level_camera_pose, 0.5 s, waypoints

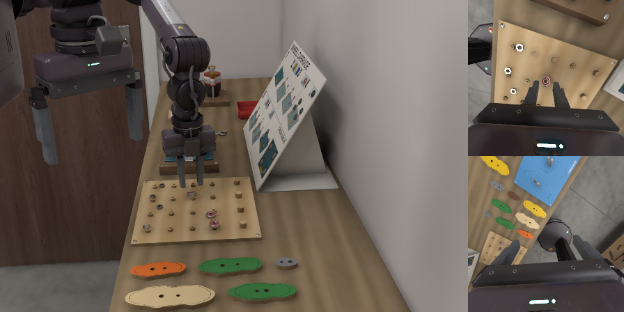R -187 259 661, 0 100 0, -77 0 -64, 110. L -107 531 1104, 0 100 0, 96 0 26, 29. Base. Camera 571, -1 39 92, 100 2 0
R453565415500600500423500436110 L473633526500600500596500526029 B500500500

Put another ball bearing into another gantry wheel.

L473639526
